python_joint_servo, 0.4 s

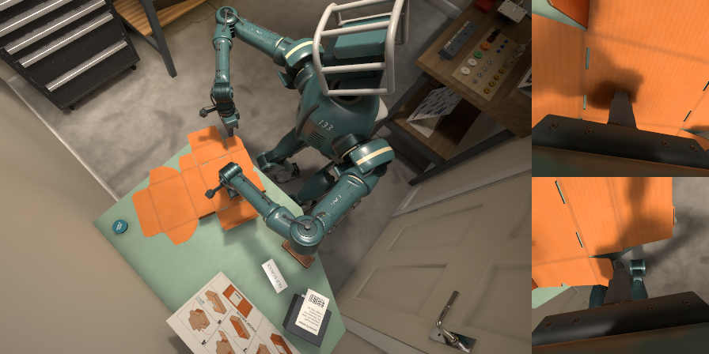R joints 91 61 -97 128 92 -72 67, 352 -172 36, 1 24 -97, -1 -97 -24, 0. L joints 101 22 -111 99 98 -68 71, 444 45 15, 2 -7 -100, -3 -100 7, 0. Torso joints 286. Base. Camera 517 336 981, -22 -27 -94, -90 43 8
right.servo_j([1.596, 1.059, -1.691, 2.236, 1.608, -1.264, 1.177])
right.gripper.move(0.000)
left.servo_j([1.759, 0.391, -1.932, 1.720, 1.716, -1.187, 1.242])
left.gripper.move(0.000)
torso.move(0.286)
base.move(0.000, 0.000, 0.000)

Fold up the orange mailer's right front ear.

right.servo_j([1.635, 0.920, -1.650, 2.220, 1.643, -1.303, 1.303])
left.servo_j([1.737, 0.385, -1.946, 1.712, 1.699, -1.166, 1.244])
torso.move(0.285)
